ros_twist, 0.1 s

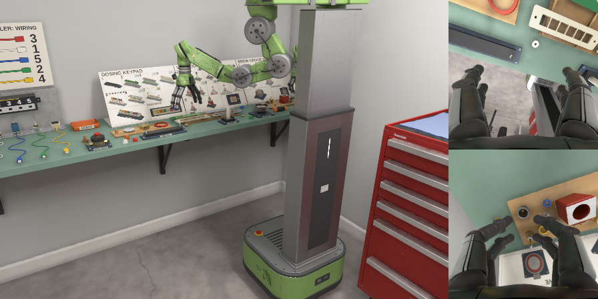R 503 -407 923, -1 0 -100, 26 96 0, 33, tips 18 -25 147, 18 25 147, -18 25 147, -18 -25 147. L 357 428 988, -1 0 -100, 29 -96 0, 126, tips 18 74 147, 18 -74 147, -18 -74 147, -18 74 147. Base. Camera -1150 1086 1407, 80 -46 -38, -50 -86 -1

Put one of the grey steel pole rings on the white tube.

right_twist: {linear: {x: 0.002, y: -0.001, z: -0.051}, angular: {x: 0.00, y: 0.00, z: 0.00}}
right_gripper: {position: 0.034}
right_thumb: {thumb_x: 0.000, thumb_y: 0.000, thumb_z: 0.000}
right_index: {index_x: 0.000, index_y: 0.000, index_z: 0.000}
right_middle: {middle_x: 0.000, middle_y: 0.000, middle_z: 0.000}
right_ring: {ring_x: 0.000, ring_y: 0.000, ring_z: 0.000}
left_twist: {linear: {x: 0.000, y: 0.000, z: 0.000}, angular: {x: 0.00, y: 0.00, z: 0.00}}
left_gripper: {position: 0.126}
left_thumb: {thumb_x: 0.000, thumb_y: 0.000, thumb_z: 0.000}
left_index: {index_x: 0.000, index_y: 0.000, index_z: 0.000}
left_middle: {middle_x: 0.000, middle_y: 0.000, middle_z: 0.000}
left_ring: {ring_x: 0.000, ring_y: 0.000, ring_z: 0.000}
cmd_vel: {linear: {x: 0.000, y: 0.000}, angular: {z: 0.00}}
